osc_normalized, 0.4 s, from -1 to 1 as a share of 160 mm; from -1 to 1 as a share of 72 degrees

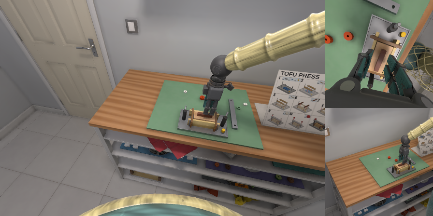R 668 -204 125, 0 0 -100, -99 12 0, 40. Base. Camera 132 5 640, 71 3 -70, 5 -100 0

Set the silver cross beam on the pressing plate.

[0.192, -0.427, 0.106, -0.001, -0.002, 0.403, 0.28, 0.000, 0.000, 0.000]
